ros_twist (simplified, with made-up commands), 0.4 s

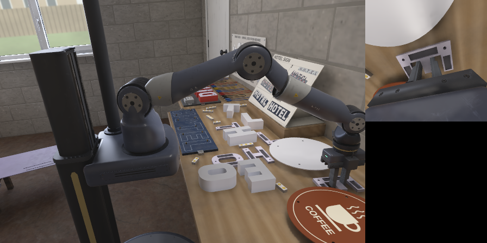R 669 -187 17, 0 0 -100, 100 -7 0, 23. Base. Camera 114 -775 540, 10 92 -38, 99 -14 -7

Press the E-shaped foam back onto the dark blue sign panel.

twist: {linear: {x: 0.025, y: 0.023, z: 0.082}, angular: {x: -0.01, y: -0.01, z: 0.00}}
gripper: {position: 0.008}
cmd_vel: {linear: {x: 0.000, y: 0.000}, angular: {z: 0.000}}
